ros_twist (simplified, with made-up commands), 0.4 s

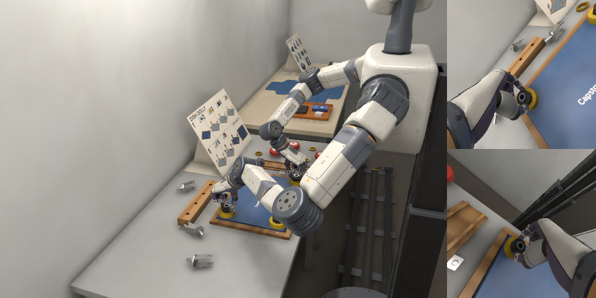R 346 -131 54, 0 -1 -100, -100 -4 0, 17, tips 15 25 124, 18 71 126, 7 43 67, -10 40 60, -21 40 54. L 535 158 54, 0 1 -100, -95 31 0, 16, tips 11 -25 124, 19 -70 125, 6 -43 68, -10 -40 61, -21 -40 55. Base. Camera 88 1218 847, 35 -83 -44, -93 -37 -4

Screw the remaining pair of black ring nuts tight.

right_twist: {linear: {x: 0.000, y: 0.001, z: 0.000}, angular: {x: 0.00, y: -0.02, z: -1.40}}
right_gripper: {position: 0.002}
right_thumb: {thumb_x: 0.000, thumb_y: 0.000, thumb_z: 0.000}
right_index: {index_x: 0.000, index_y: 0.000, index_z: 0.000}
right_middle: {middle_x: 0.000, middle_y: 0.003, middle_z: -0.007}
right_ring: {ring_x: 0.000, ring_y: 0.002, ring_z: -0.005}
right_little: {little_x: -0.001, little_y: 0.002, little_z: -0.005}
left_twist: {linear: {x: 0.000, y: 0.002, z: 0.002}, angular: {x: -0.01, y: 0.01, z: -1.37}}
left_gripper: {position: 0.002}
left_thumb: {thumb_x: 0.006, thumb_y: 0.000, thumb_z: -0.001}
left_index: {index_x: 0.000, index_y: 0.000, index_z: 0.000}
left_middle: {middle_x: 0.000, middle_y: 0.000, middle_z: -0.008}
left_ring: {ring_x: 0.000, ring_y: -0.002, ring_z: -0.003}
left_little: {little_x: -0.001, little_y: -0.003, little_z: -0.007}
cmd_vel: {linear: {x: 0.000, y: 0.000}, angular: {z: 0.000}}
